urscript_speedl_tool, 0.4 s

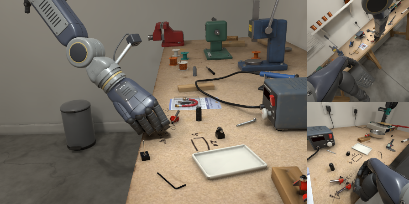R -1 289 617, 44 87 24, 48 0 -88, 2, tips 17 35 106, 18 60 107, 7 43 74, -10 41 66, -21 39 60. L -356 24 997, 4 100 -8, -95 6 32, 96, tips 15 12 123, 21 -106 124, 4 -106 125, -13 -107 122, -28 -104 102. Camera 298, -2 35 94, 100 7 0

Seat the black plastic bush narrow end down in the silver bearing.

speedl(in_tool([-0.008, 0.000, 0.011, 0.00, 0.00, 0.00]), a=5) # right
rq_move(251) # right
set_thumb([0.000, 0.000, 0.000]) # right
set_index([0.000, 0.000, 0.000]) # right
set_middle([0.000, 0.000, 0.000]) # right
set_ring([0.000, 0.000, 0.000]) # right
set_little([0.000, 0.000, 0.000]) # right
speedl(in_tool([0.000, 0.000, 0.000, 0.00, 0.00, 0.00]), a=5) # left
rq_move(0) # left
set_thumb([0.000, 0.000, 0.000]) # left
set_index([0.000, 0.000, 0.000]) # left
set_middle([0.000, 0.000, 0.000]) # left
set_ring([0.000, 0.000, 0.000]) # left
set_little([0.000, 0.000, 0.000]) # left
